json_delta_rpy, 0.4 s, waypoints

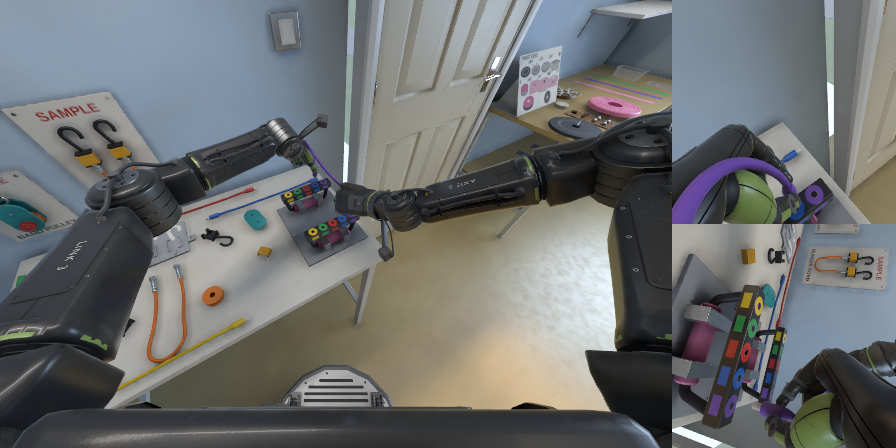R 555 -40 940, 79 -8 -61, 10 99 0, 3, tips 18 35 124, 16 60 125, 6 45 62, -10 43 56, -22 42 51. L 704 72 948, 12 -37 -92, -95 -31 0, 2, tips 15 -34 124, 16 -58 125, 7 -45 63, -11 -43 56, -22 -42 51. Base. Head 0 50. Camera 102 0 1387, 64 0 -77, 0 -100 0

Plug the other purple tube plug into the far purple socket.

{"right": {"position": {"x": 1.5, "y": -5.6, "z": -15.1}, "rotation": {"roll": -2.0, "pitch": 1.1, "yaw": 0.0}, "grip": 0.00, "thumb": {"thumb_x": 0.3, "thumb_y": 10.0, "thumb_z": -3.0}, "index": {"index_x": 1.9, "index_y": -10.7, "index_z": -3.8}, "middle": {"middle_x": -0.1, "middle_y": 0.0, "middle_z": 0.4}, "ring": {"ring_x": -0.1, "ring_y": -0.5, "ring_z": 0.0}, "little": {"little_x": 0.6, "little_y": -0.8, "little_z": 0.7}}, "left": {"position": {"x": 9.1, "y": -14.0, "z": -11.3}, "rotation": {"roll": 0.0, "pitch": -1.1, "yaw": 0.5}, "grip": 0.00, "thumb": {"thumb_x": 5.0, "thumb_y": -32.9, "thumb_z": -16.0}, "index": {"index_x": 7.0, "index_y": 32.4, "index_z": -17.5}, "middle": {"middle_x": 0.0, "middle_y": 0.0, "middle_z": -0.1}, "ring": {"ring_x": -0.2, "ring_y": -0.3, "ring_z": -0.1}, "little": {"little_x": 0.6, "little_y": 0.4, "little_z": 0.3}}, "base": {"forward": 0.0, "left": 0.1, "turn_left": 0.0}}
